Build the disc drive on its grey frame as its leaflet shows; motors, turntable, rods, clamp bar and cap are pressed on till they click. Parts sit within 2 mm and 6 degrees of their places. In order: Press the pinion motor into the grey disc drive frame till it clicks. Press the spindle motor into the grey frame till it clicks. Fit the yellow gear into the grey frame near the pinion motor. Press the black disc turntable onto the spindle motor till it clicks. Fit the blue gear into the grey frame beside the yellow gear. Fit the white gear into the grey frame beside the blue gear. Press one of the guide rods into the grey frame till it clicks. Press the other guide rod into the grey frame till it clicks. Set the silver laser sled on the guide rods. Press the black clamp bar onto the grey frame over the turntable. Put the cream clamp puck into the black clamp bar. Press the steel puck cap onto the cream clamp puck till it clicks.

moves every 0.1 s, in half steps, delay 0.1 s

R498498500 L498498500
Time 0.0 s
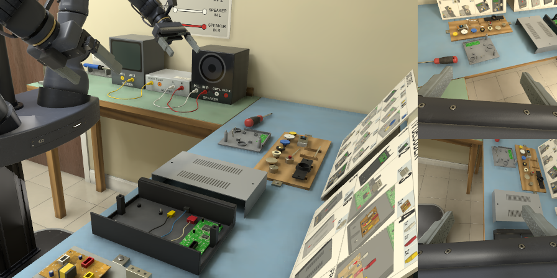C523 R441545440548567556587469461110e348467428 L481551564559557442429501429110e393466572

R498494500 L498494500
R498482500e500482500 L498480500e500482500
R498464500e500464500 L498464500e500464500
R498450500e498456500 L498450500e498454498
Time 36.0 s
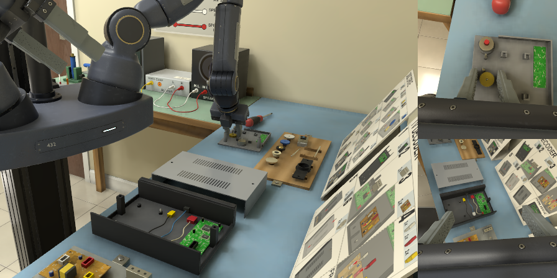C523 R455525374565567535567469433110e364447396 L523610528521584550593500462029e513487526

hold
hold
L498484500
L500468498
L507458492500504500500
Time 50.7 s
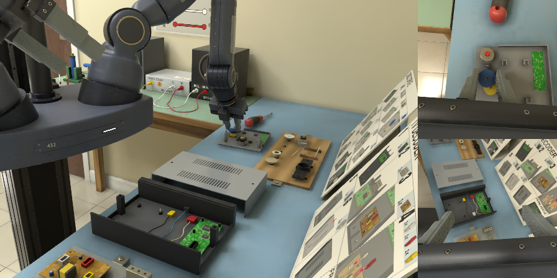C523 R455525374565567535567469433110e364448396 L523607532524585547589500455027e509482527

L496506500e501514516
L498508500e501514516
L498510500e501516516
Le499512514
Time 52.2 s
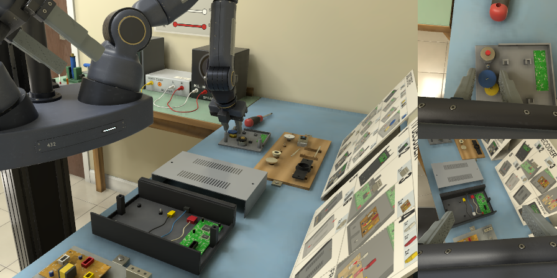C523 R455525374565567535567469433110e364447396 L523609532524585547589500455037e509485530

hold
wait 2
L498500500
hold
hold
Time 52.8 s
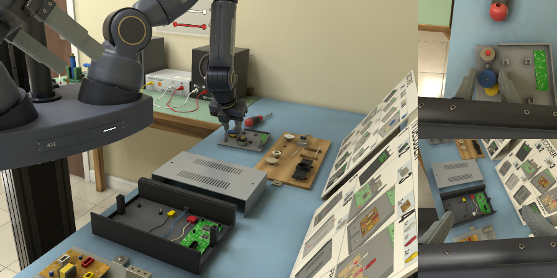C523 R455525374565567535567469433110e364447396 L523609532524585547589500455035e509485530

hold
L498484500
L500472500
L508464499500506500500
L522468495500514500509
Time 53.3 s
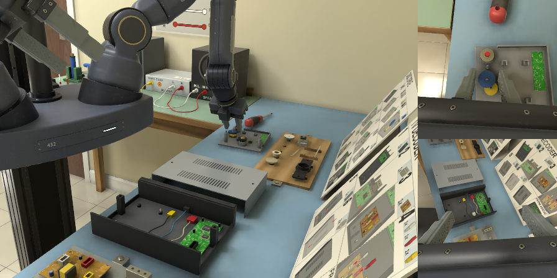C523 R455525374565567535567469433110e364447396 L523606532524585547589500455035e507482529

L557480488500530500500
L592492480500548498500
L614498476500560498500
L624498472500566498500
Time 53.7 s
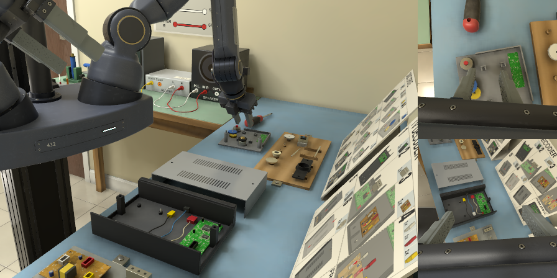C523 R455525374565567535567469433110e364447396 L535602529534585541578500437044e505477527

L624500472502566498500
L614502474502562498500
L588502478500550500500
L555502484500532500500
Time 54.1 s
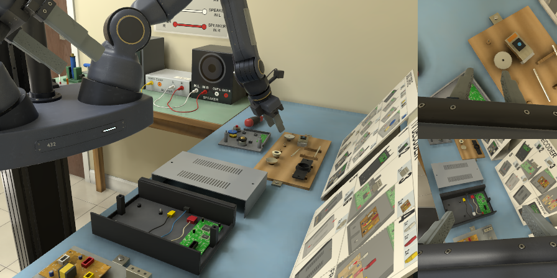C523 R455525374565567535567469433110e364447396 L561602524549584522541500409044e508480526

L524500494500514498500
L506498498
hold
hold
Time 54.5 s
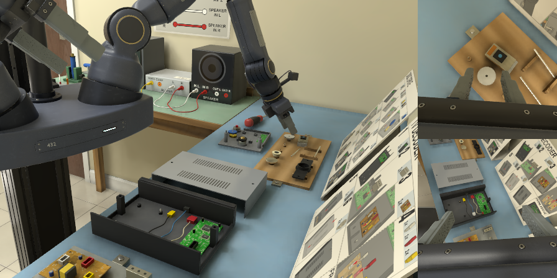C523 R455525374565567535567469433110e364447396 L569603522552584515527500404044e509482526

L502510502498500500500
L504520502
L506522502
L504516502
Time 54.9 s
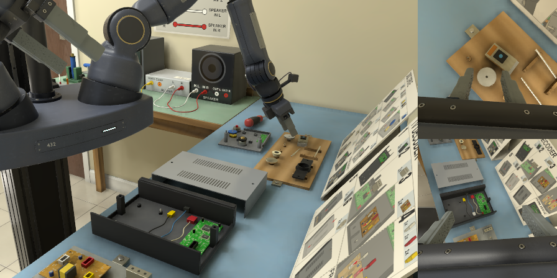C523 R455525374565567535567469433110e364447396 L569605522552584514527500404044e510484527

L502508502
hold
hold
L496498500500502500460
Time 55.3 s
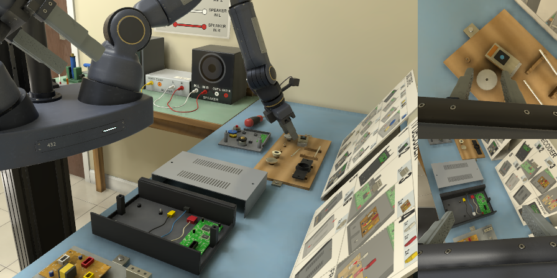C523 R455525374565567535567469433110e364447396 L570608522552584514527500404044e511486528

L496498500500502500460
L498498500500500500460
hold
hold
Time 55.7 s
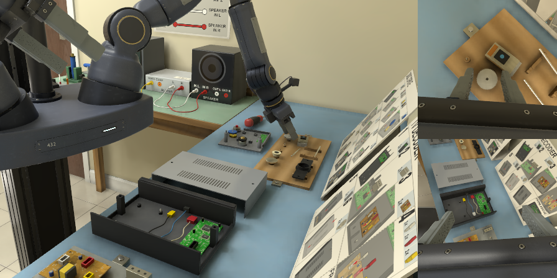C523 R455525374565567535567469433110e364447396 L570608522552584514526500404037e511486528

L498498500500500500468
hold
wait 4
L498484500
L496470502
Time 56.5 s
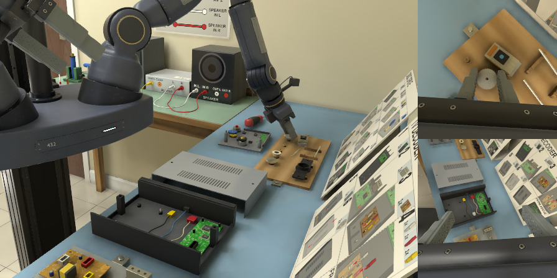C523 R455525374565567535567469433110e364447396 L570608522552584514526500404031e511486528

L490462503500498500500
L478466507500494500500
L449478515500488500500
L422490527500480500500
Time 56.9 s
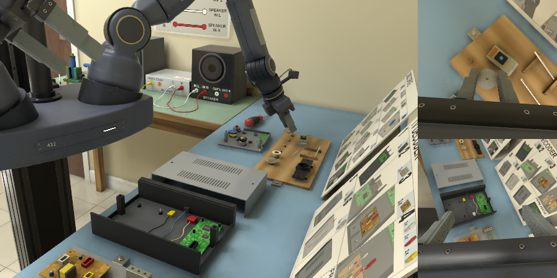C523 R455525374565567535567469433110e364447396 L568601523552584515528500404031e508480526

L402498534500474500500
L393500535500472500500
L389500535500472500500
L389500537500470500500
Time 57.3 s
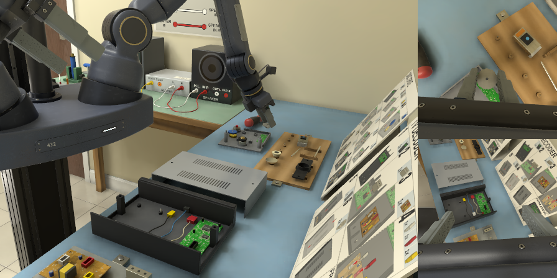C523 R455525374565567535567469433110e364447396 L550600529548584523544500410031e501477532

L404502532500474500500
L420506525500480500500
L451508517500488500500
L477508509500494500500
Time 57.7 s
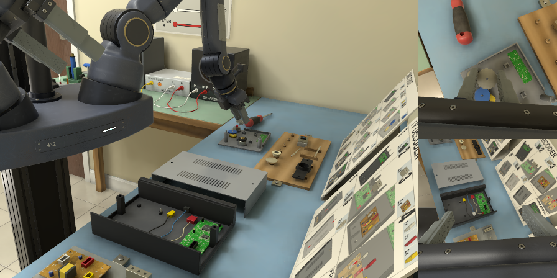C523 R455525374565567535567469433110e364447396 L529601535543584532560499420031e497476538

L492504501
hold
hold
hold
L498502500
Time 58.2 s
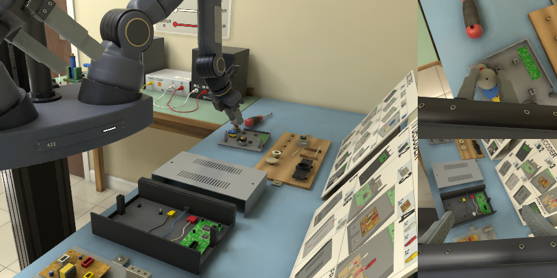C523 R455525374565567535567469433110e364447396 L526602536542584533562499422031e497477539

L498504500
L498504500
L498504500
L496506498
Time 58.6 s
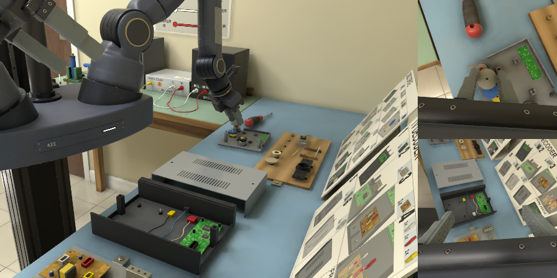C523 R455525374565567535567469433110e364447396 L526603536543584533562499422031e497478540

L496508500
L498508500
L498508500
L498508500
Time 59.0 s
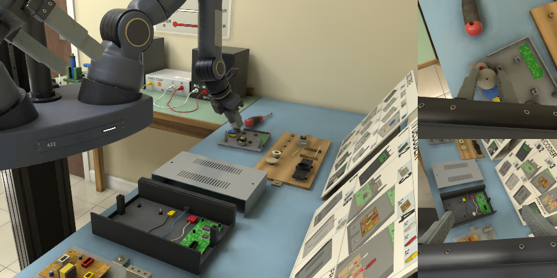C523 R455525374565567535567469433110e364447396 L526605536543584533562499422031e498480541

L498508500e501514510
L498508500e499514514
L498508500e497514514
L498506502e499512510
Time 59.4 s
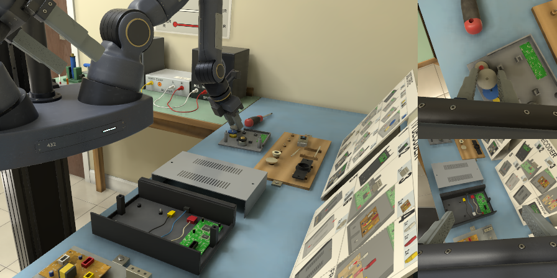C523 R455525374565567535567470433110e364447396 L526607536543584533562499421031e499483542

L498498500
hold
hold
hold
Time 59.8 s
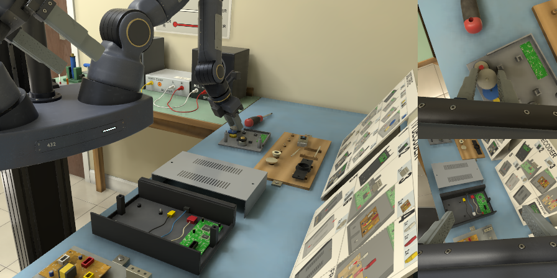C523 R455525374565567535567469433110e364447396 L526607536542584533562499422031e498484543

hold
hold
L498498500500500500510
L498498500502500500508
hold
L498500500
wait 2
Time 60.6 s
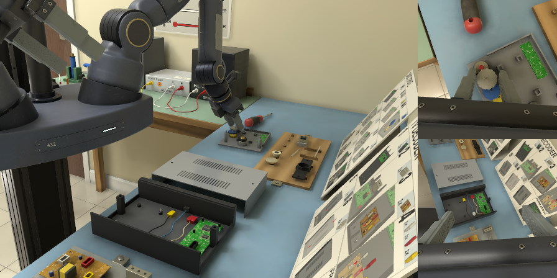C523 R455525374565567535567469433110e364447396 L526607536542584534562500422039e499484543

hold
hold
L498488500
L500478500
L506472494498498502500
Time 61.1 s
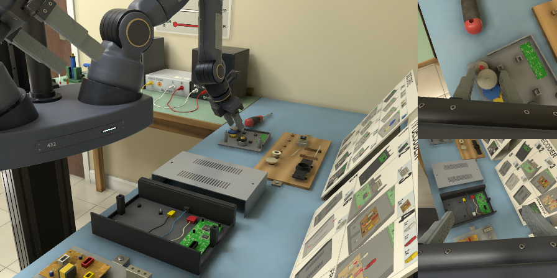C523 R455525374565567535567469433110e364447396 L526606536542584534562500422039e499483543

L515474485496496506483
L538486468489492513500
L559496452485486519500
L570500443483486519500e535484428
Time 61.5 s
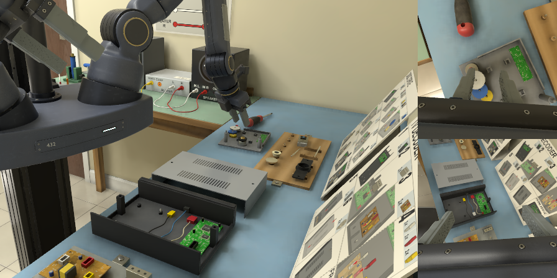C523 R455525374566567535567469433110e364447396 L532602532535588531565500424032e498476537

L566500442483486517500e532496444
L564500446483486515500e523514482
L572500439479484519500e523538518
L583502429474482522500e530560528
